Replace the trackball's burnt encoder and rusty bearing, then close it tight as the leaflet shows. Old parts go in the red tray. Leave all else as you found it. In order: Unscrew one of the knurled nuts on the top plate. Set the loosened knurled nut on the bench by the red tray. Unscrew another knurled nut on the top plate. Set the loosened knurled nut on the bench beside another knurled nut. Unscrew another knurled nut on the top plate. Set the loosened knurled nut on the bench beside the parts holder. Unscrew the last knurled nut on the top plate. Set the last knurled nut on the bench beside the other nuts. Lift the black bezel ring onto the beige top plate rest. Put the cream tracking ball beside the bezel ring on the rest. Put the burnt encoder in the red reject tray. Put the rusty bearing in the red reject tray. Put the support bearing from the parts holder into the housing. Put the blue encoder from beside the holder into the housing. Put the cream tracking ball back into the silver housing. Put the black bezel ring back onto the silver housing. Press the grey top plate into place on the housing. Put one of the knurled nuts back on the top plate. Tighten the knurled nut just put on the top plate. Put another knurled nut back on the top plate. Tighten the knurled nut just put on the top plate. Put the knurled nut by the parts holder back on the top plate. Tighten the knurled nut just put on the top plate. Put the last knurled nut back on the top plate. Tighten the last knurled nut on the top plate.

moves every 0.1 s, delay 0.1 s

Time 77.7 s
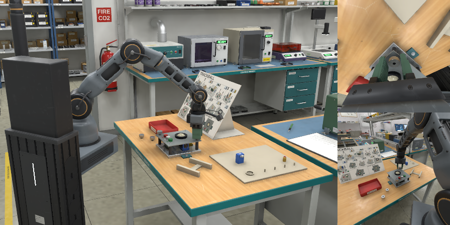C518 R532650627500600500478500403032e463551618

hold
R500500500500524500500
R499500500500547500500
R499500500500556500500
R500500500500556500500
R501500500500556500500
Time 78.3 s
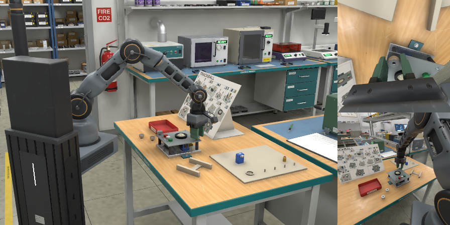C518 R532650627500600500430500429032e463551618

R500500500500556500500
R500500500500556500500
R500500500501556500500
R500500500501556500500
R500500499500557500500
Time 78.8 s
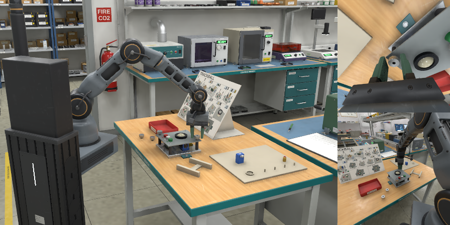C518 R532650627500600500403500526032e463551618

R500500500500556500500
R500500500500556500500
R500500500500556500500
R500500500501557500500
R500500500501557500500
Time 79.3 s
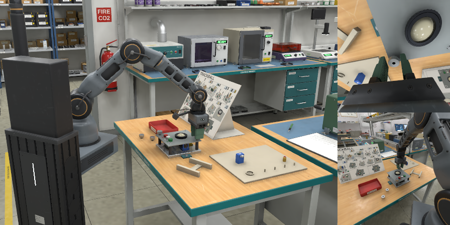C518 R532650626500600499475501597032e463551618

R500500500500556500500
R500500500500556500500
R500500500501556500500
R500500500501556500500
R500500500500556500500
